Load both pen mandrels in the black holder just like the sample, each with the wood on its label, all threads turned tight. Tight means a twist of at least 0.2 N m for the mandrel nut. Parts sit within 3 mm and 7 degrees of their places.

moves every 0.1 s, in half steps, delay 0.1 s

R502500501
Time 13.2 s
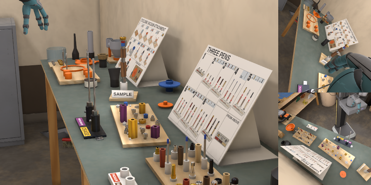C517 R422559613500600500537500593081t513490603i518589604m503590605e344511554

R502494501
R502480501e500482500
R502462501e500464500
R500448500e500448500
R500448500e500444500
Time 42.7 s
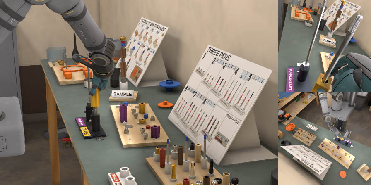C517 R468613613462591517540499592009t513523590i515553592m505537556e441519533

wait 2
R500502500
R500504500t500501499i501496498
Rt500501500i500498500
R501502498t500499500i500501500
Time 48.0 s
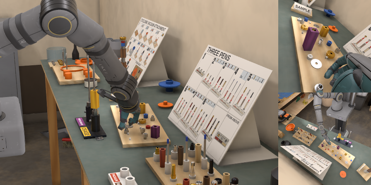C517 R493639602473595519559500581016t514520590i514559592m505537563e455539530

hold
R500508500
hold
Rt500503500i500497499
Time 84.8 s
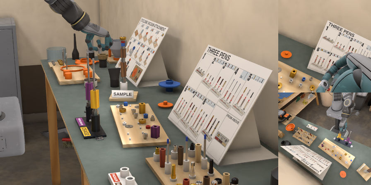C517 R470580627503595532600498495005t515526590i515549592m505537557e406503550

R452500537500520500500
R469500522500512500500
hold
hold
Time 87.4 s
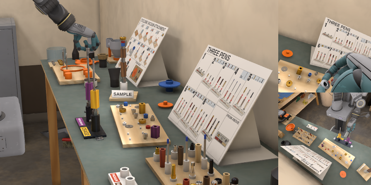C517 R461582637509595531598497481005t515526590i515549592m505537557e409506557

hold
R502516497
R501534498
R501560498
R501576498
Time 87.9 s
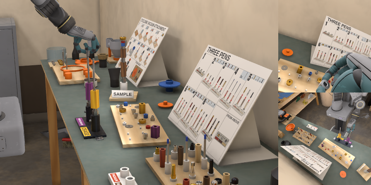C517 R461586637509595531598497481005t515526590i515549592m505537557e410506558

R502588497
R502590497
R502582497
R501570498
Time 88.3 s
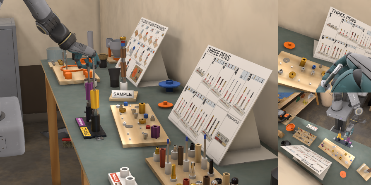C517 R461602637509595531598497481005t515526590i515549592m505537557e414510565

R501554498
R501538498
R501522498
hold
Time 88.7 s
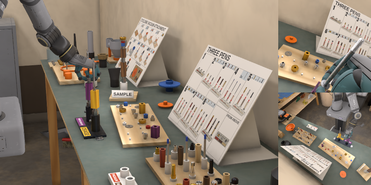C517 R461609637509595531598497481005t515526590i515549592m505537557e416513569

hold
hold
Rt500501500
Ri500499500
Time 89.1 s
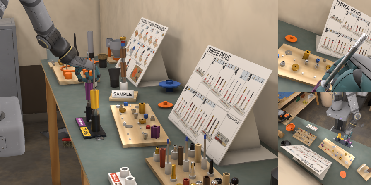C517 R461610637509595531598497481005t515525590i515549592m505537557e416513570

Rt500499500i500501500
Rt500499500
Rt500498500i500502500
Rt500497500i500503500
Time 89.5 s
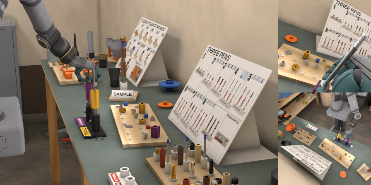C517 R461610637509595531598497481006t515524591i515550592m505537557e416513570

Rt499494500i499507500m500500501
Ri499508499m500500503
Rt499498500m500500504
hold
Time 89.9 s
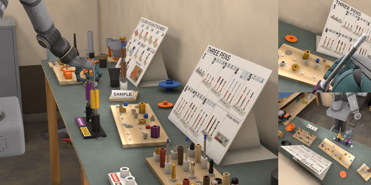C517 R461610637509595531598497481016t514519591i514557592m505537559e416513570

Rt500501500i500501500m500500502
hold
R501492498m500500501
R501470498
R502440497
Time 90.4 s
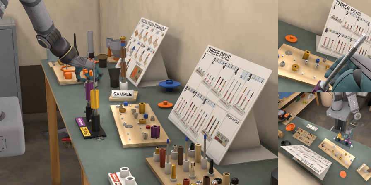C517 R461608637509595531598497481016t514519591i514559591m505537562e415513569

R502406497
R503380500
R504366498
R511366495499498502500
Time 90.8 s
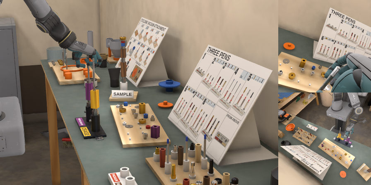C517 R462594637509595531598497481016t514520591i514559591m505537562e413509563

R532392486499486502500
R557426479499472502500
R574468472500460503500
R580498471502454501500
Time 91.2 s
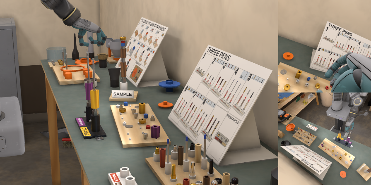C517 R467577635505595531599497490016t514520591i514559591m505537562e409505554

R577526471502450501500
R571546472500450500500
R565560475500450500500
R558568477500450500500
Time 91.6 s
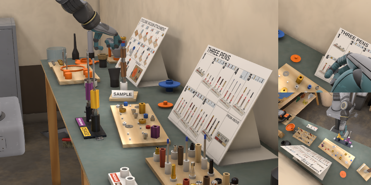C517 R480583630494595531598499522016t514520591i514559591m505537562e415505551

R553572481500450500500
R550574481500450500500
R546576484500450500500
R543574484502448501500
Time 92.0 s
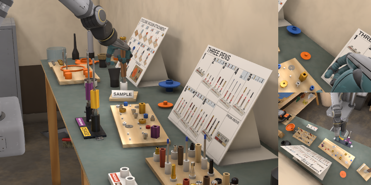C517 R487594628487595528589499545016t514520591i514559591m505537562e426510548

R543574484502448501500
R543574484502450501500
R543576484502450501500
R539578486502450501500
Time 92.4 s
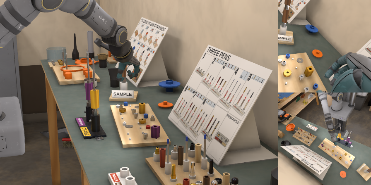C517 R494606625478595523572500569016t514520591i514559591m505537562e446524538

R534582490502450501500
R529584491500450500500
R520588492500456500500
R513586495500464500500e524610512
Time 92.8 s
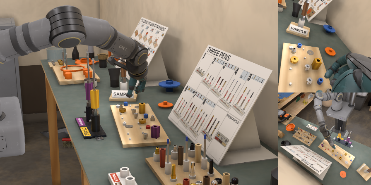C517 R499620624472595516550500587016t514520591i514559591m505537562e458546532

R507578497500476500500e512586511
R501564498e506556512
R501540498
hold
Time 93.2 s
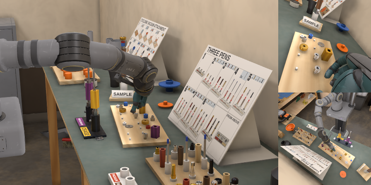C517 R501632623470595512537500593016t514520591i514559591m505537562e461562534

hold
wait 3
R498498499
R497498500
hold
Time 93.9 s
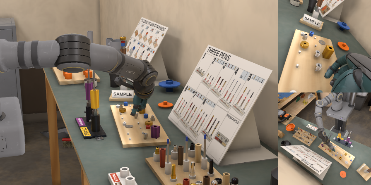C517 R501634623470595512537500593016t514520591i514559591m505537562e461563535

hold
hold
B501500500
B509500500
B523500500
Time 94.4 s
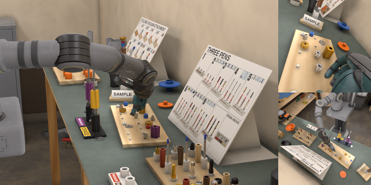C517 R501634623470595512537500593016t514520591i514559591m505537562e461563535

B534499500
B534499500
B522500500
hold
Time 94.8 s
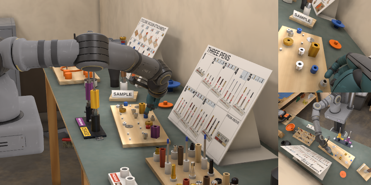C517 R514634627469595512537501593016t514520591i514559591m505537562e474563538

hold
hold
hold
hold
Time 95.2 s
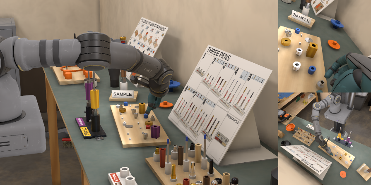C517 R513634626470595512537500593016t514520591i514559591m505537562e474563538

hold
R501498498
R509502494t500502500i500499500
R518504488t500503499i500498499m500500498
R517504490t500501500i500499500m499500500
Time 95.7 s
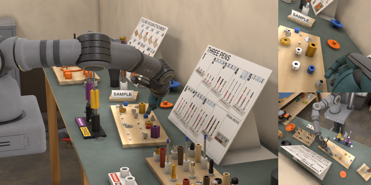C517 R514634626470595512537500593015t514520591i514559591m505537562e474563538

Rt500502500i500498500m500500499
R504500498t500501500m500500498
Rt501500500i500499500m500500501
Rt500499500
Rt500499500m500500502
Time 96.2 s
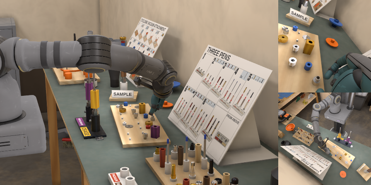C517 R516635625470595512537500593012t514522590i514557591m505536561e474565539

R500502507
R499510526
R498522538
R498536538
R499540526
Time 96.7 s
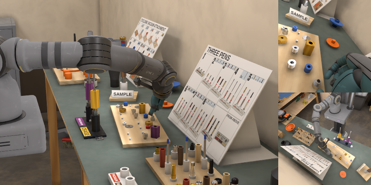C517 R515636628470595512537500593013t514521590i514557591m505536562e474566542

R499538512
R499526504
hold
hold
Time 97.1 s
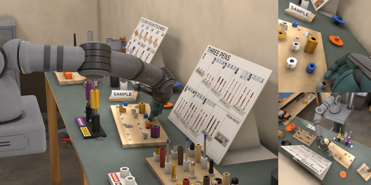C517 R515643632470595512537500593013t514521590i514557591m505536562e474571546

hold
Rt500505500i500496500
R501500498
Ri500496500
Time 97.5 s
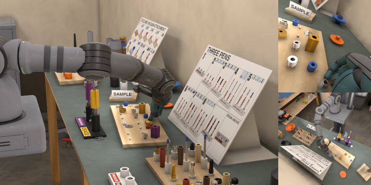C517 R515643632470595512537501593012t514522590i514556591m505536562e474571546

Ri500496500
Ri500496500
Rt500502500i500495500
Rt500499499i500499499
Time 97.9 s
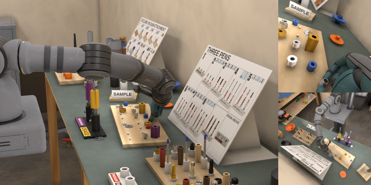C517 R515643632470595512537500593005t514526590i515552592m505536562e474571546

Rt500500499m500500498
Rt501502499i501498499m500500497
hold
Ri500498500m500500497
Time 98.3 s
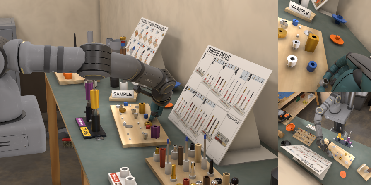C517 R515643632470595512537500593005t514526590i515551591m505537561e474571546

hold
Ri500498499
hold
R498494499
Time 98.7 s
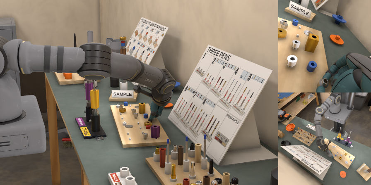C517 R515643632470595512537500593005t515526590i515551592m505537558e474571546

R498472499
R496448499501502498500
R487426498501512498500
R476418500500526500500
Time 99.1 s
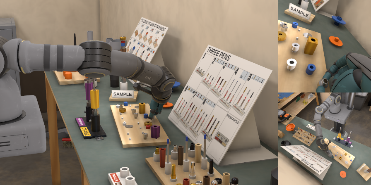C517 R515638632470595512538500592005t515526590i515550591m505537558e474566544

R464420499500536500500
R457424499500544500500
R453428496502546501500
R451430497502548501500
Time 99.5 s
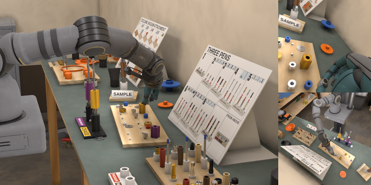C517 R510627632474595517553500585005t515526590i515550591m505537558e472551541

R451430497502548501500
R452432498500548500500
R452430498500548500500
R454428499498548499500
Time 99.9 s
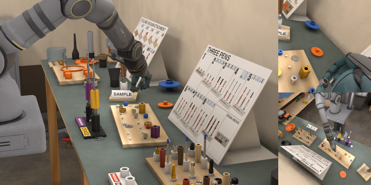C517 R502615632479595524574499567005t515526590i515550591m505537558e460527547

R454426499498548499500
R454426499500548497500
R454426499501546498500
R453426501501546498500e376462530
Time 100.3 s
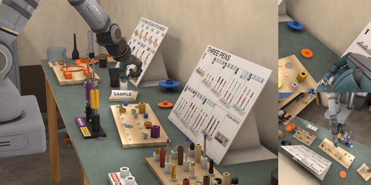C517 R494603632488595529591499541005t515526590i515550591m505537558e432509561

R452428503500546500500e395472509
R450432501500548500500e414478493
R446438501498548499500e434484483
R440442502500548497500
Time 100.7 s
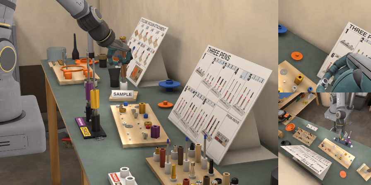C517 R486591632496594533599499516005t515526590i515550591m505537558e417505561

R434450500498548496500
R428456501497548498500
R424466500497548498500
R422472503498548499500
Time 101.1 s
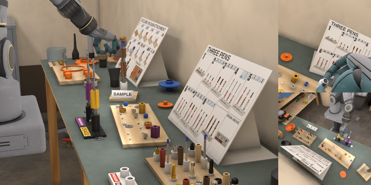C517 R476584632505594533600498492005t515526590i515550591m505537558e412503557

R427482502498542499500
R439490503498536499500
R460496501
R480498501498512499500
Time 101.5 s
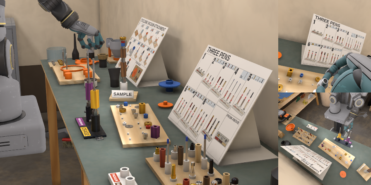C517 R463580633514594531594498465005t515526590i515550591m505537558e409504558

hold
hold
hold
hold
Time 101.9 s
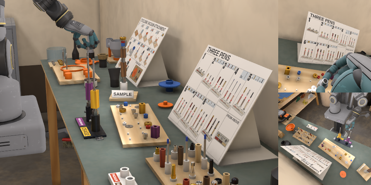C517 R462580633515594530592497462005t515526590i515550591m505537558e409504558

hold
hold
R504500498
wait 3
R499504509
R497508518
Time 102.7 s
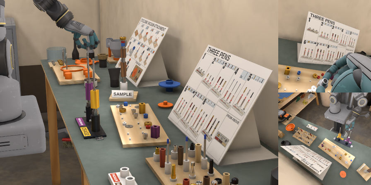C517 R462580633515594529592497462005t515526590i515550591m505537558e409504558

R497510522
R496508519
R497506510
R499506504
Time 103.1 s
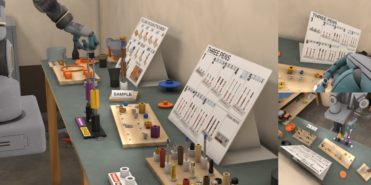C517 R461582636515594529592497462005t515526590i515550591m505537558e408505562

R503510500
R504512498
R502510497
hold
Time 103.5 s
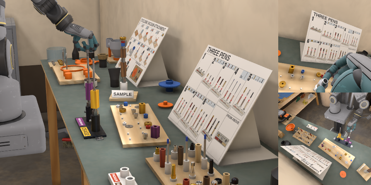C517 R461583637515594529592497462005t515526590i515550591m505537558e408505563

R501502498
hold
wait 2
R501518498
R501540498t499502499i500497499
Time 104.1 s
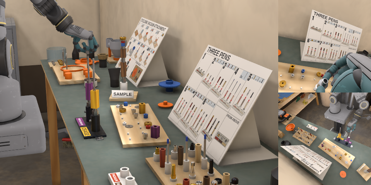C517 R461584637515594529592497462005t515526590i515550591m505537558e408505563

R501570498
R501586498
R502590497
R502584497
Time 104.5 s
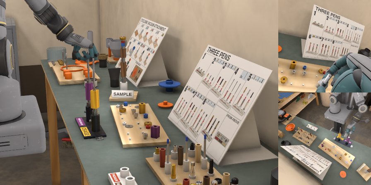C517 R461593637515594529592497462004t514526590i515550592m505537558e407508568

R502566497
R502548497
hold
R501510498
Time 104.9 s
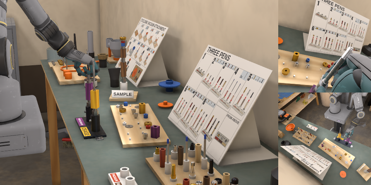C517 R461606637515594529592497462004t514526590i515550592m505536558e406512576

hold
hold
hold
Rt500501500i500498499
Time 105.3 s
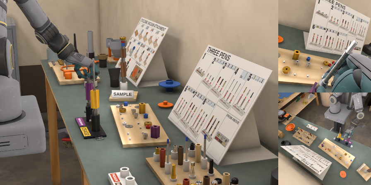C517 R461607637515594529592497462004t514526590i515550592m505536558e406512576

Ri500499500
Rt500499500i500501500
R501500498t500499500
Rt500498500i500502500
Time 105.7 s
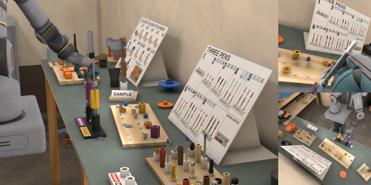C517 R461607637515594529592497462005t514526590i515551592m505536558e406512576

Rt500497500i500503499
Rt499494500i499507500m500500501
Rt499492501i498510500m500500503
Ri499508500
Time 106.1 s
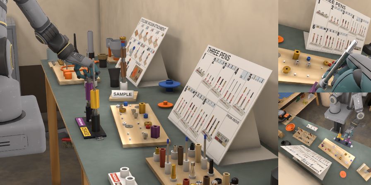C517 R461607637515594529592497462011t514522590i515554591m505536558e406512576

Rt500497500m500500503
Rm500500502
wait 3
R501492498
R501472498
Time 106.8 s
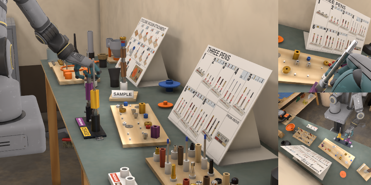C517 R461607637515594529592497462020t513517591i514562591m505536562e406512576

R501444498
R504414498
R504390498
R508376496
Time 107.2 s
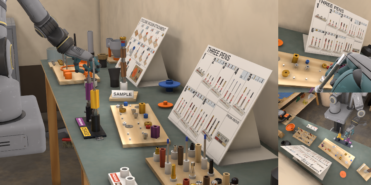C517 R461600637515594530593497462020t513517591i514562591m505536562e407509572

R514378490499498502500
R536418477499486502500
R558466463499472502500
R575508453500460500500
